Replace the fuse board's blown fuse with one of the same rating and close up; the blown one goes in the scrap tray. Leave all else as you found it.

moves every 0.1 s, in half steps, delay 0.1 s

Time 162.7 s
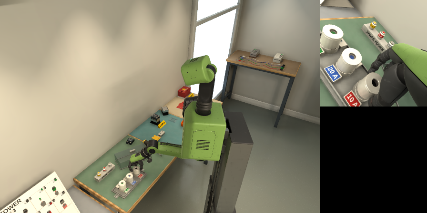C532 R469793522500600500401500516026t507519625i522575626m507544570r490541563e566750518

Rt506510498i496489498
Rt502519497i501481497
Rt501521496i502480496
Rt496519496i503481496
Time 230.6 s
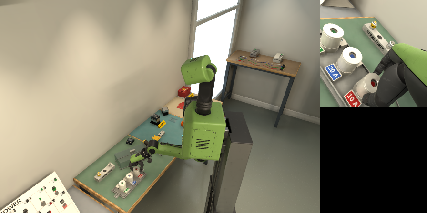C532 R469794522500600500401500515024t516520625i514572626m507545569r490542561e566750517

Rt497497500i502502500
Rt489499500i510500500
Rt482504500i517495500
Rt482508500i518492500
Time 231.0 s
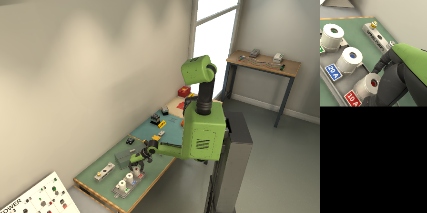C532 R469794522500600500401500515028t509517624i521574625m507545569r490542561e566750517

Rt490510500i510491500
Rt501513500i499488499
Rt510517499i492484496
Rt512517498i490483494
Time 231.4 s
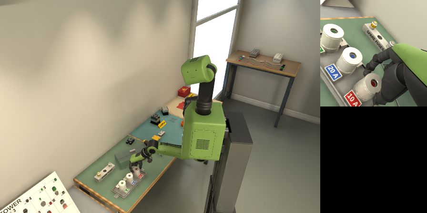C532 R469794522500600500401500515012t497528624i533564625m507545569r490542561e566750517

Rt515511499i492486495
Rt515511499i491486495
Rt516511498i491486494
Rt516513497i490486494
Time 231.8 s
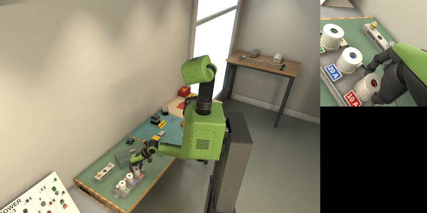C532 R469794522500600500401500515013t500527624i530565625m507545569r490542561e566750517

Rt517514496i491485494
Rt518515496i491485495
Rt518516496i492484495
Rt518517496
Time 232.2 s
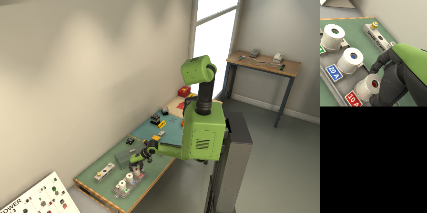C532 R469794522500600500401500514018t503523624i522568625m507545569r490542561e566750516

hold
Rt511497500i496503500
Rt511495500i496506500
Rt507496500i498505499
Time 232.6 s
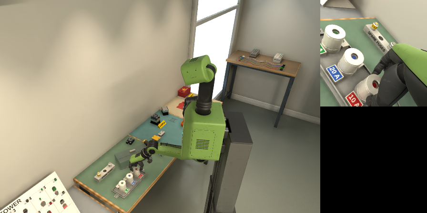C532 R469794521500600500401500514024t512519624i516571625m507545569r490542561e566750516

Rt494498500i506502499
Rt485502500i515497500
Rt481507500i518493500
Rt486509500i513491500
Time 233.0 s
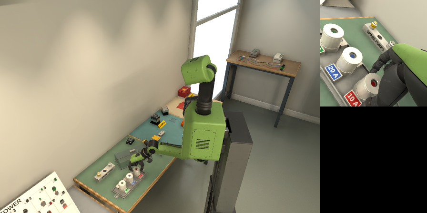C532 R469794522500600500401500515026t505518624i526573625m507545569r490542561e566750517

Rt497511500i504490499
Rt507516499i494486497
Rt512518498i490483495
Rt514512500i491485496
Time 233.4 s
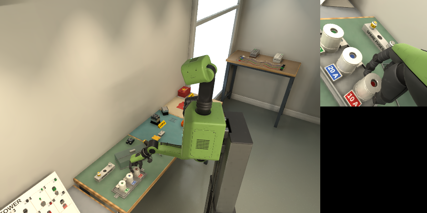C532 R469794522500600500401500515011t498529624i533564625m507545569r490542561e566750517

Rt515511500
Rt515511499i491486495
Rt517512497i490486494
Rt518512497i490486494
Rt520513496i490486494
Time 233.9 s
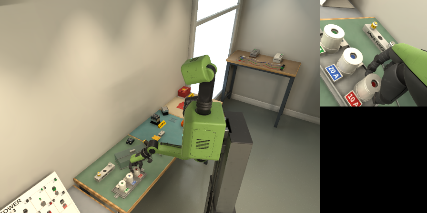C532 R469794522500600500401500514012t497528623i529565625m507545569r490542561e566750516

Rt522514497i491486495
Rt524514497
Rt524515498i497484496
Rt520495502i496503500
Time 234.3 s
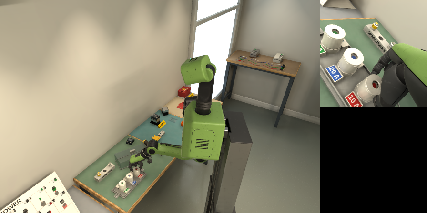C532 R468794522499600500401500514016t498526622i519568625m507545569r490542561e566750516

Rt519492502i496506500
Rt518493502i497506500
Rt500497501i503503500
Rt488500500i512499500
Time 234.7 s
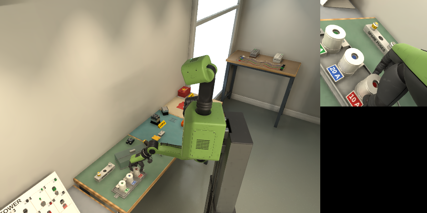C532 R469794521500600500401500514027t516518624i514574625m507545569r490542561e566750516

Rt481505500i517494500
Rt482509500i516491500
Rt492510500i508490499
Rt504514500i498487498
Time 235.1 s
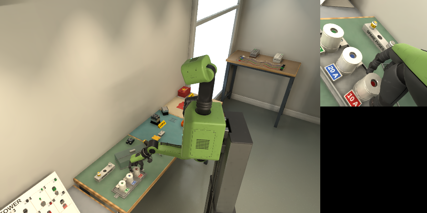C532 R469794522500600500401500515022t498520624i532570625m507545569r490542561e566750517

Rt512518498i491483495
Rt515512499i490485495
Rt515511499
Rt515511499i491486495
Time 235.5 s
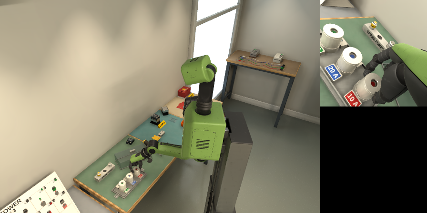C532 R469794522500600500401500515011t498529624i533564625m507545569r490542561e566750517

Rt516512498i491486495
Rt518512497i490487494
Rt520513497i490486494
Rt521513497i490486495
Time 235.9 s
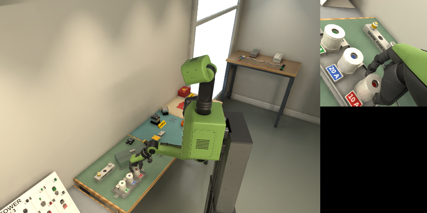C532 R469794521500600500401500514012t497528623i528565625m507545569r490542561e566750516

Rt523514497i491486495
Rt525515497
Rt519515498i498484496
Rt518509500i499490498
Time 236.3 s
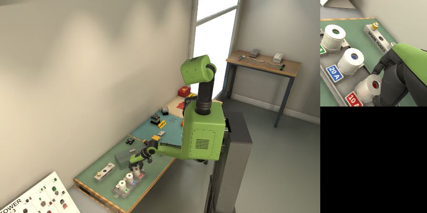C532 R468794521499600500401499514017t498524622i517568625m507545569r490542561e566750516

Rt519497502i498501500
Rt519492502i497507500
hold
Rt503497500
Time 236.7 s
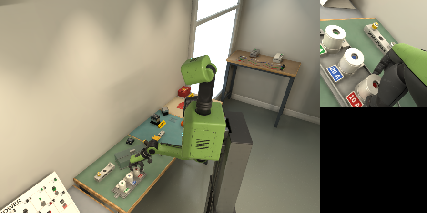C532 R469794521500600500401500514025t514519624i515573625m507545569r490542561e566750516

Rt499498500i501500499
hold
Rt500501500i500501500
Rt500501501i500501501m500499503r500499502
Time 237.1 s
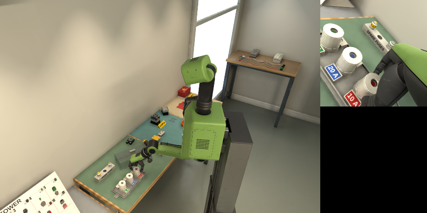C532 R469794522500600500401500515029t516516624i515575624m507545569r490542561e566750517

Rt499501501i500501501m500499505r500499504
Rt499499500i501502500r500499504
hold
Ri500502500
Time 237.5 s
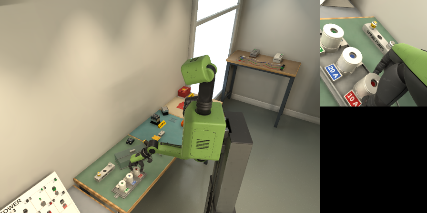C532 R469794522500600500401500515029t515517624i515576625m507544574r490541565e566750517

R500502500t500499500
hold
R500502500
hold
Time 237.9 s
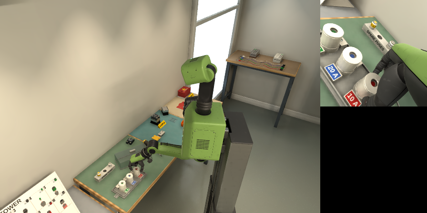C532 R469794522500600500401500515031t515515624i515579625m507544574r490541566e566750517

hold
R501502499
hold
R500502500
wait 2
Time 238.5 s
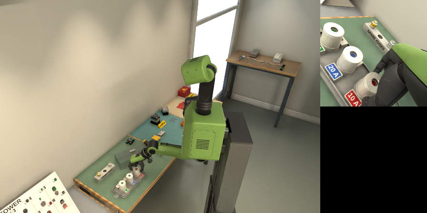C532 R469795522500600500401500515031t515515624i515579625m507544574r490541566e567750517

R500502500
hold
R500502500
hold
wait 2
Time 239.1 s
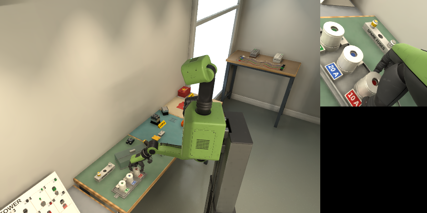C532 R469795522500600500401500515031t515515624i515579625m507544574r490541566e566750517

R499498499
R500496500
R500496500
R500496500
hold
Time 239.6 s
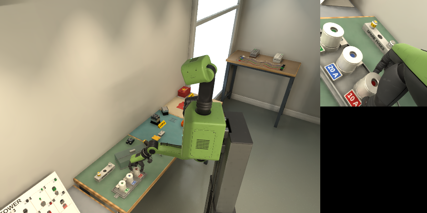C532 R469794522500600500401500515031t515515624i515579625m507544574r490541566e566750517

R500496500
hold
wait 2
Rt500505500i500495500
hold
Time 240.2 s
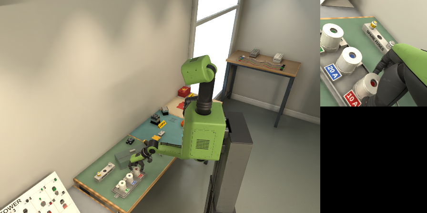C532 R469794522500600500401500515031t515515624i515579625m507544574r490541566e566750517

Rt500505500i500495500
Rt500504500i500495500
Rt500499500i500495500
Rt500501500i500499500
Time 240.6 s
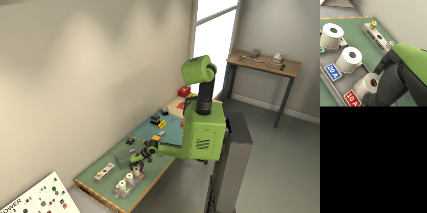C532 R469794522500600500401500515024t515519624i515572626m507544574r490541566e566750517

Rt500507499i501493499m500500499r500500499
Rt501514498i502487497m500500497r500500497
Rt501518497i502483496
Rm500500497r500500497
Rt501518496i502482496m500500497r500500497
Rm500500497
